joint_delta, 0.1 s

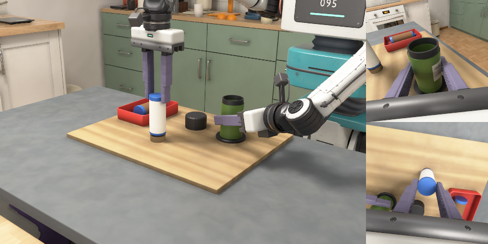R joints 107 16 -118 46 -63 86 21, 621 -204 132, -1 -1 -100, 7 -100 1, 42. L joints 96 10 -144 66 -143 -61 49, 476 -87 64, -26 -92 -31, -96 27 0, 57. Torso joints 303. Base. Camera 1311 499 431, -70 -62 -35, -67 74 1

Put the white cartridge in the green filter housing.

R510501508493503515475490 L501500500501500501499490
